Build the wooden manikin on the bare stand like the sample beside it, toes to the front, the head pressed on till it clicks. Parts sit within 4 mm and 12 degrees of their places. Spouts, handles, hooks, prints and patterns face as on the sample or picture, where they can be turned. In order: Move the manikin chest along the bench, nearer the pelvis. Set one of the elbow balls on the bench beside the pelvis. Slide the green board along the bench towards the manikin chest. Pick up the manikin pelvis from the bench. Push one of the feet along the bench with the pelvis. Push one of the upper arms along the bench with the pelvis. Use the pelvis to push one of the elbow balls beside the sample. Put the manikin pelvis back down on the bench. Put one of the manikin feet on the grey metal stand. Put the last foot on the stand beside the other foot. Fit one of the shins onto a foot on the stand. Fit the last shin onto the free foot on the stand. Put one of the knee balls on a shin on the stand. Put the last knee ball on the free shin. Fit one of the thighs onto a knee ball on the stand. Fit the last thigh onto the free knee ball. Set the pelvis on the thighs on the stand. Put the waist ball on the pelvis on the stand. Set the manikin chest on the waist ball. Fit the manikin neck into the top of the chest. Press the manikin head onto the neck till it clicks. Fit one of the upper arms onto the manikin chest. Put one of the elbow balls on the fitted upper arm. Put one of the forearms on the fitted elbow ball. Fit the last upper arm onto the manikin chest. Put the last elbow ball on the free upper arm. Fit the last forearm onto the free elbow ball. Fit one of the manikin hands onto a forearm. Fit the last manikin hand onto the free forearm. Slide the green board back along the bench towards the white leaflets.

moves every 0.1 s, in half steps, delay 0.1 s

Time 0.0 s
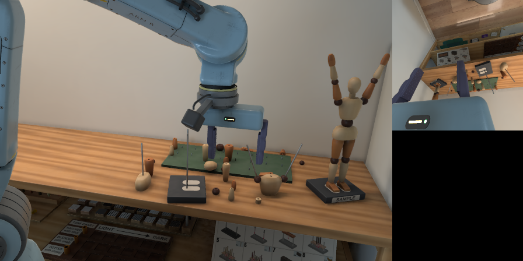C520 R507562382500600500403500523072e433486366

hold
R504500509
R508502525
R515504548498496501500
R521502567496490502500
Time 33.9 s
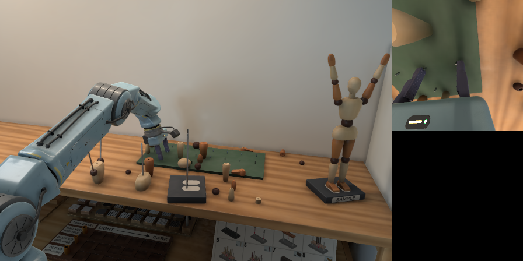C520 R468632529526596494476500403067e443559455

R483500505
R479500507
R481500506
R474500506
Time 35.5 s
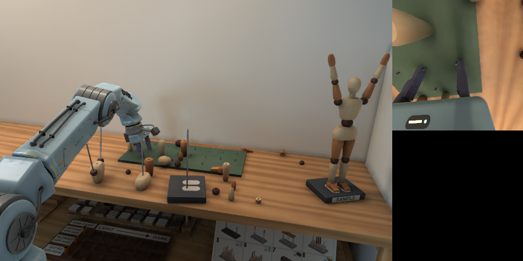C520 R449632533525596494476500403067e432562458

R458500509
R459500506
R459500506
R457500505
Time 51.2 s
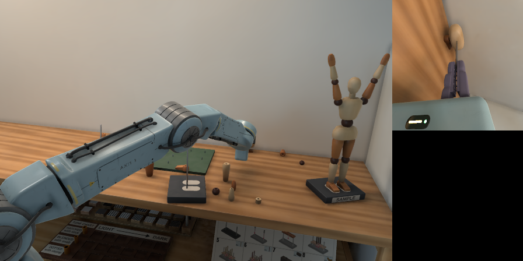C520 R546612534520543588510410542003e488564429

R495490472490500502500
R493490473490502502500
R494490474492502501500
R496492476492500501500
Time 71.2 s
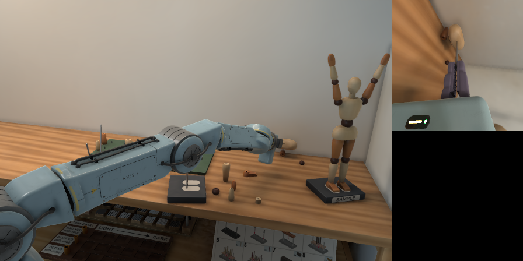C520 R575611525554535577521406528003e490580431

R500512500
R500508500
R501504502
hold
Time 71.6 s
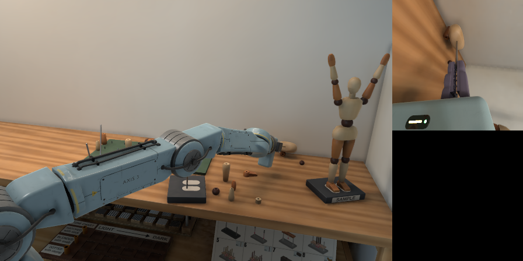C520 R575614525554534577520406528003e490583431

hold
hold
hold
hold
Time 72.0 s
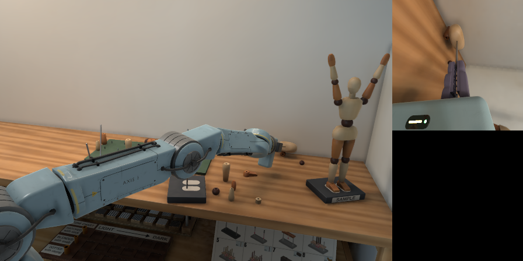C520 R576614526554534577520406527003e490584431

hold
R499500498
R500500496
R501500491498498501500
R500498489496498502500
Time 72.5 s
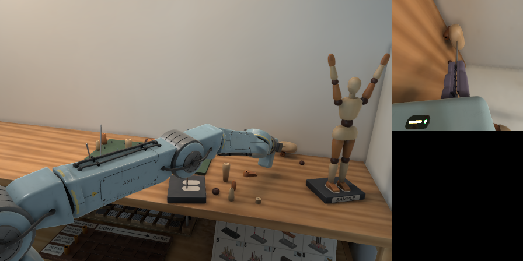C520 R576614525554534577520406527003e490583430

R499498492496498502500
R499500492
R501500493499498503500
R501498493
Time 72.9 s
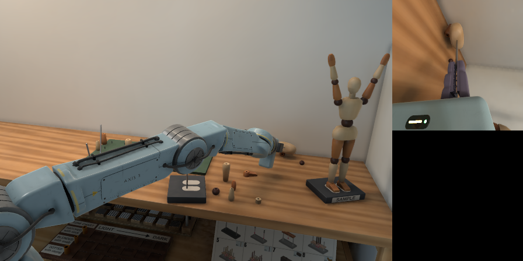C520 R575614523553536577521407529003e491579428

hold
hold
hold
hold
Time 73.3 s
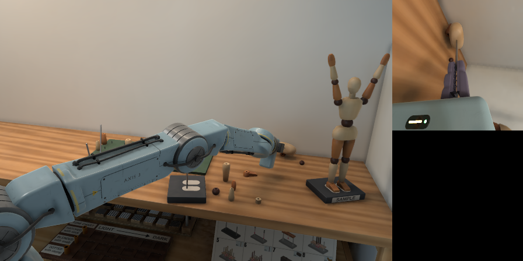C520 R576614523552537577521407530003e492578428

hold
R502496499498500494500
R508492499494498492500
R515490494494498490500
R517494495493498488500
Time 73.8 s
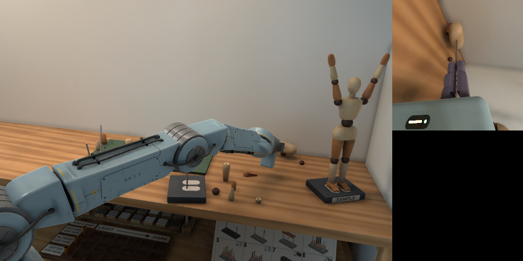C520 R576613522553537576518407532003e492578428

R521500489493500488500
R518506492494500490500
R514508492496500491500
R508514492498500494500
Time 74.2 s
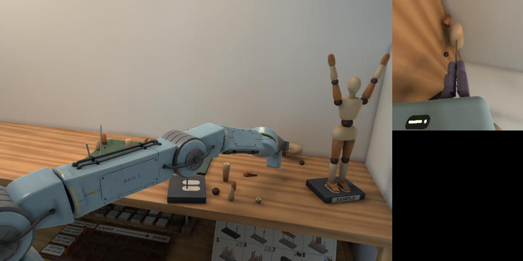C520 R581613520556537575511408537003e491583429

R504512494
R501510497499500498500
R502508499
R502506499
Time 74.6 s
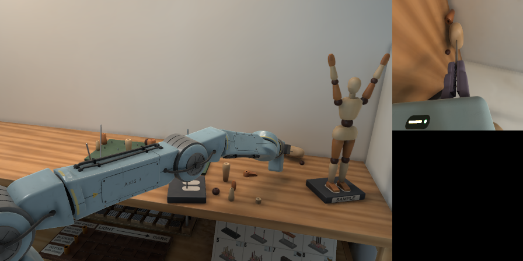C520 R581616519556536574508408539003e492584428

hold
hold
hold
R498498501
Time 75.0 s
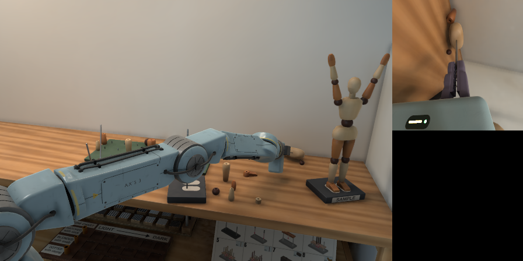C520 R582616519556536574508408539003e492585428

R494498502
R491498504
R489500505501498497500
R486500503501496497500
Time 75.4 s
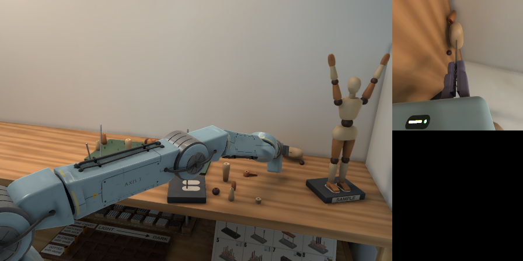C520 R580616520556536574508408539003e492582428

R486498503500496500500
R487496505500496500500
R487498505500496500500
R491500504500496500500
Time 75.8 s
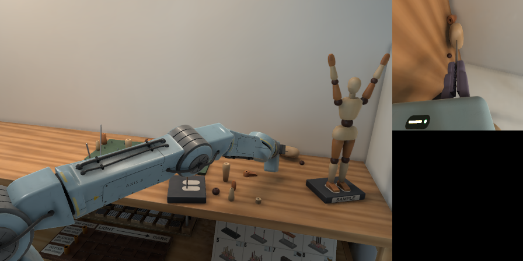C520 R577616521555536576506408539003e494578425

R489498505500496500500
R491500504500496500500
R494498502
R497498503502498499500
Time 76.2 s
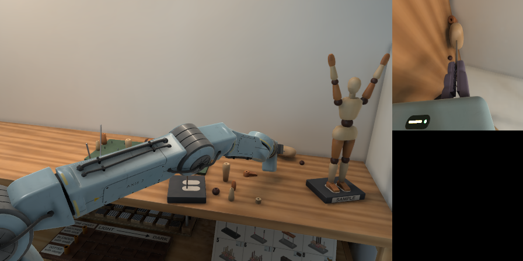C520 R575616521552536577505408540003e496577423

R498498501
R500500500500498500500
R499500503
hold
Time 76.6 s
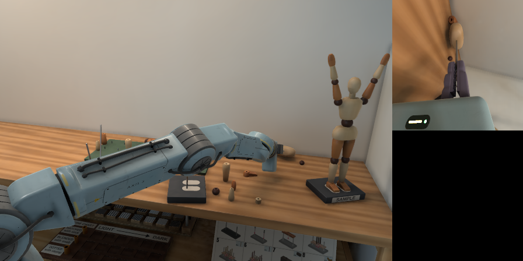C520 R574616521551536578504408540003e496577422

hold
hold
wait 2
R503498501
hold
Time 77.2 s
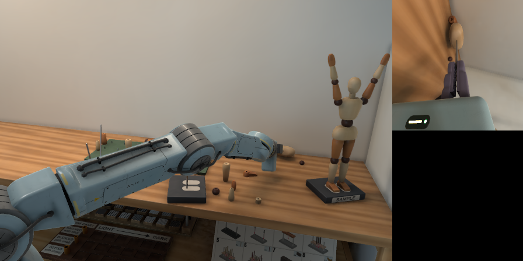C520 R574616522551536578504408540003e496577423

hold
hold
R502492499499498498500
R502484499498496494500
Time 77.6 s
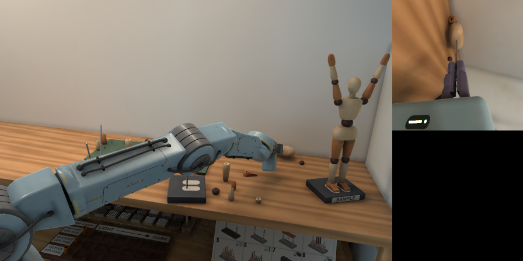C520 R574615522551536578504408540003e495577423

R499474507495494489500
R494472518492494486500
R487480527491494484500
R485492532494494485500
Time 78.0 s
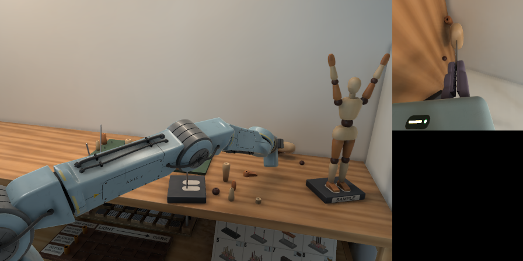C520 R574611523551536578497410543003e493575426

R488504529495496489500
R487510527496496491500
R492510516499498492500
R497512508
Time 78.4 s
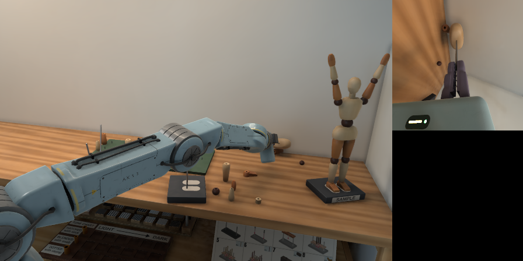C520 R571611529551535578487413547003e489580431

R502508504
R501506502
hold
hold
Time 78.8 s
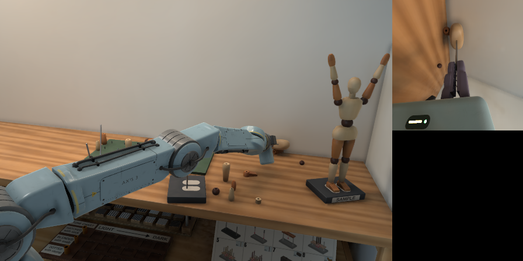C520 R571614530552534579485413547003e488583432

hold
hold
hold
R503500497
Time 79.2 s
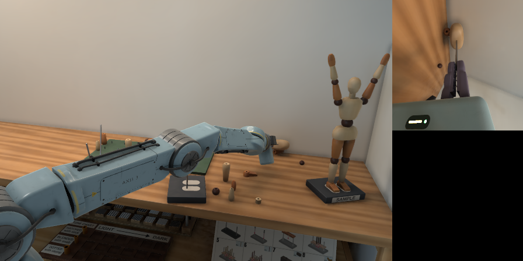C520 R571613530552534579486413547003e488583432

R505502491
R510500487
R511498485
R509498485498500501500
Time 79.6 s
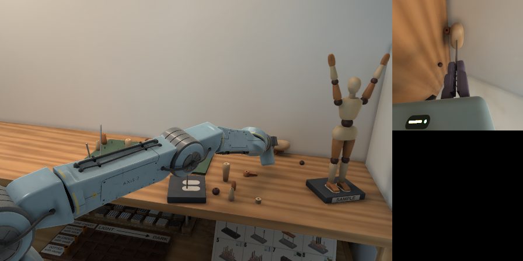C520 R572613529552534579485413547003e490582431

R508498484
R509498485
R513498484
R509500485
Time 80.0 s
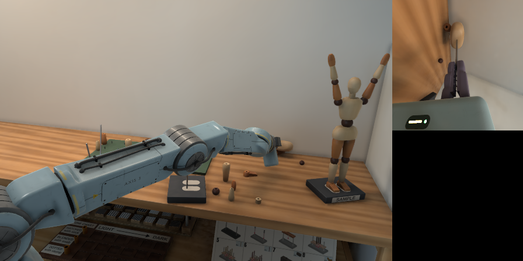C520 R574613525551534579485413547003e492579428

R511502485
R511502485
R512502487
R513502488
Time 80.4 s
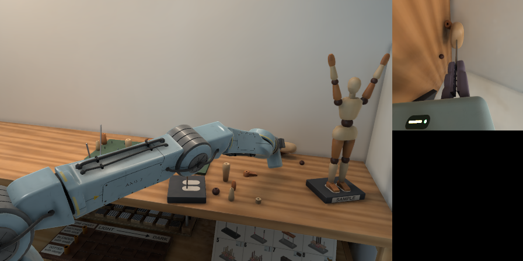C520 R576613522551534579485413548003e494578425

R509504490
R504502494
R505500496
R502500499
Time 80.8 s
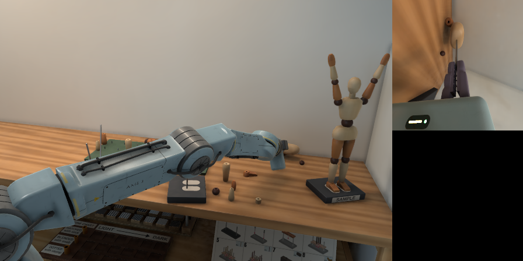C520 R578613520551534579485413548003e495579424

hold
hold
hold
R503502497
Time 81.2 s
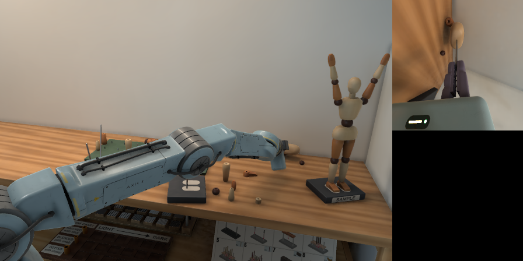C520 R578613520551534579486413548003e495579424

R507504491501500502500
R512506487502502506500
R513508488503502507500
R510510492502502506500
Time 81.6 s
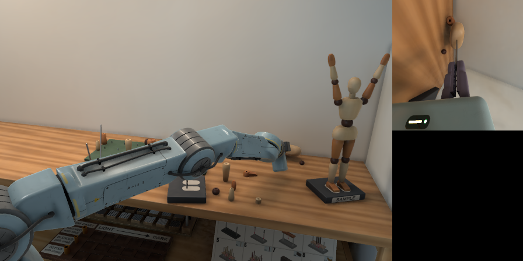C520 R580614518551535579488413547003e496580423

R505510496502502504500
R498506501
R491502504
R488500507
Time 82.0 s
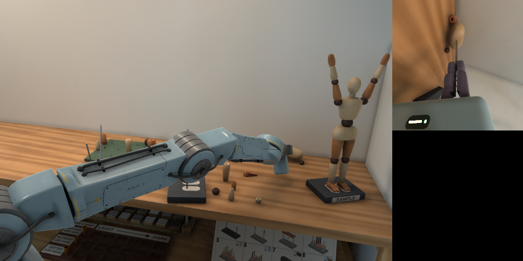C520 R581616517551536578491412546003e496581423

R488500507
R486500508
R490500506
R492500506501498502500
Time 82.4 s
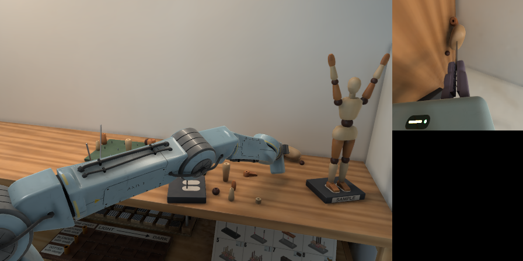C520 R578616519551535578491412546003e497579422

hold
R498500501
hold
hold
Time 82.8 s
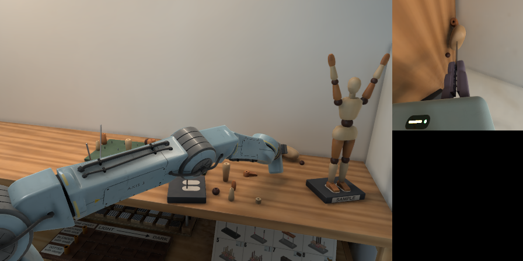C520 R577616519550536579491412546003e496578422

hold
R503500497498498494500
R507498495495494489500
R510500492492492486500
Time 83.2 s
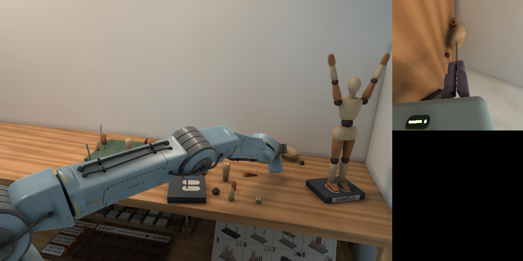C520 R577616519550536579490412547003e497578422

R510500492490490480500
R509500490489488479500
R509502490487488479500
R506502493487488479500
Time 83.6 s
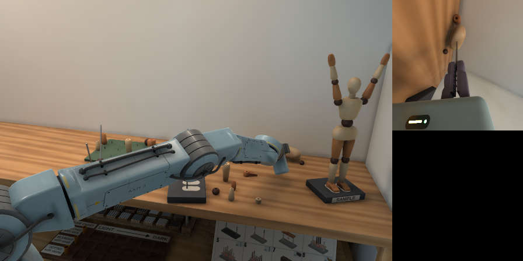C520 R579616517549535580475418552003e498579420

R501504497490488480500
R502506499493490483500
R502506499495494487500
R499502503497496493500
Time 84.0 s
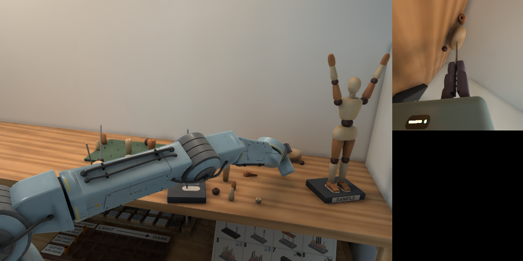C520 R579617516547535581459427555003e499581419

R497498503
R494498507
R493498509
R493498509500498500500
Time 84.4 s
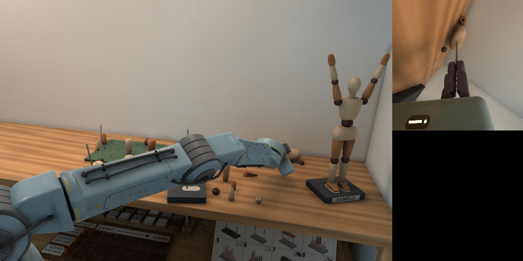C520 R579617517547535581456429555003e499581419

R494500507
R495500504
R497500503
R499500503
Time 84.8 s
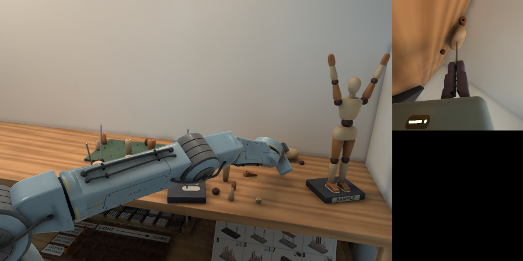C520 R577617518546535582455430555003e498581420

hold
hold
hold
R499500503502500499500
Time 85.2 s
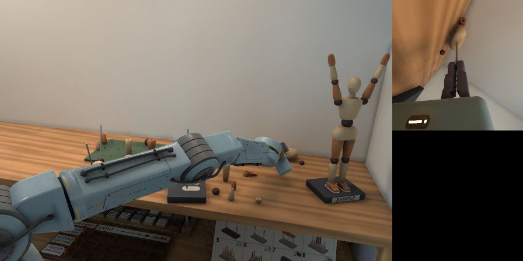C520 R577617519546535582455430555003e498581420

R495500504
R494502507502500499500
R495500509504500498500
hold
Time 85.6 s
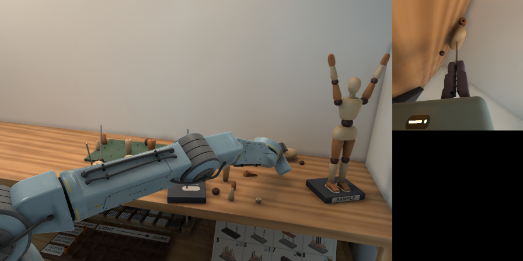C520 R576618519546534582455429555003e498582420

R499500503
hold
hold
hold
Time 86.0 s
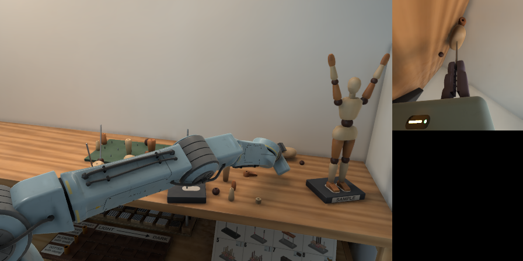C520 R576618520546533582455429554003e498582420

R501494502
R499486503
R495480504500502500500
R494480507
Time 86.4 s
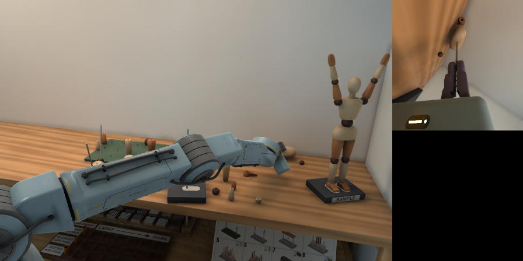C520 R576617521546533582455429554003e498582420

R494488511
R496496510500502500500
R498502505
R499502503
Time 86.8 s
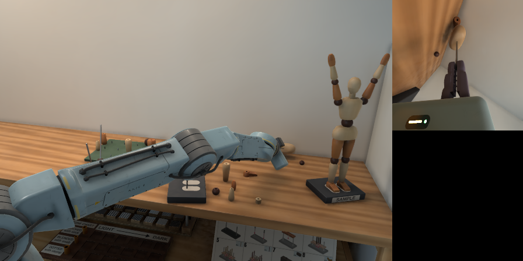C520 R574614522547534581456429555003e497579422

R498504501
R496502500
R495500498
R495498498
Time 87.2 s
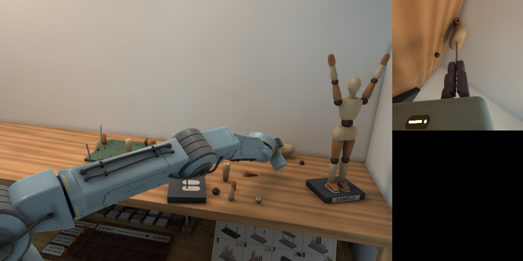C520 R574615523548534581456429555003e497579422

hold
R496498500
hold
hold
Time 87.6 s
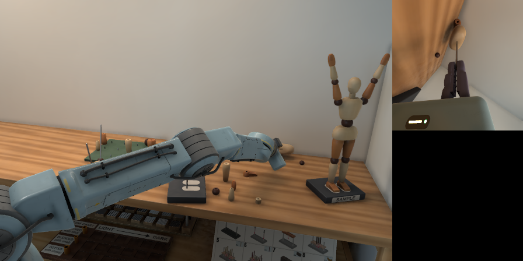C520 R572615522548534581456429555003e498578420

hold
R503500497
R506504493
R509510490500498500500
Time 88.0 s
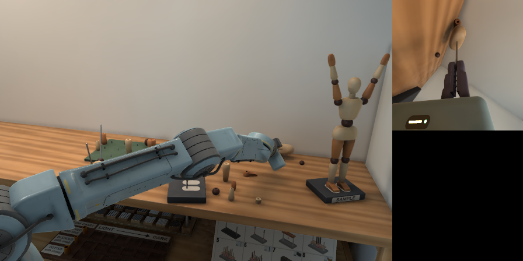C520 R573615522548534581456429555003e499577419

R509512490
R508510492500498500500
R504508498
R500506504
